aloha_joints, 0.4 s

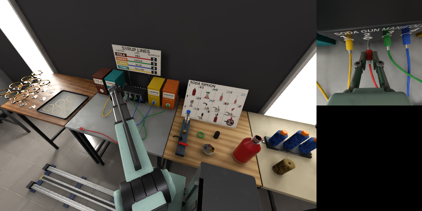R joints 51 82 125 127 -24 -61 51, 489 -661 60, -3 -51 -86, -100 7 0, 17. Torso joints 714. Base. Head -73 45. Camera -21 92 857, 21 -68 -71, -96 -29 0
[0.884, 1.432, 0.125, 0.127, -0.411, -1.062, 0.891, 0.17, 0.714, 0.000, 0.000, 0.000, -1.277, 0.784]

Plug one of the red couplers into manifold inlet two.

[0.893, 1.434, 0.130, 0.132, -0.411, -1.067, 0.892, 0.00, 0.714, 0.000, 0.000, 0.000, -1.275, 0.783]
